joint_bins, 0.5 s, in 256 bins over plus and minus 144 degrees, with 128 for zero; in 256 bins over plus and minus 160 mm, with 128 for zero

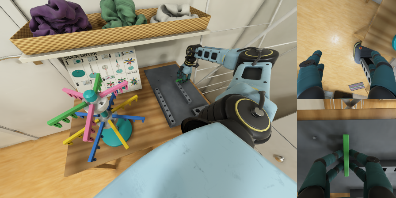R joints 102 85 -122 73 -79 71 5, 397 -590 48, 2 7 -100, -94 35 0, 10, tips 18 -13 131, 19 12 131, -19 14 131, -19 -14 131. L joints 23 102 -11 123 -74 94 -60, 353 377 237, 0 0 -100, 0 -100 0, 112, tips 19 66 131, 19 -66 131, -19 -66 131, -19 66 131. Torso joints 631. Base. Head -38 54. Camera 110 -46 572, 46 -36 -81, -62 -79 0

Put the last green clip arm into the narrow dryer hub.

132 133 133 136 123 135 133 0 128 145 118 128 102 110 128 103 112 128 153 112 128 128 128 128 128 128 128 255 128 128 128 128 128 128 128 128 128 128 128 128 128 128 128 128 128 128
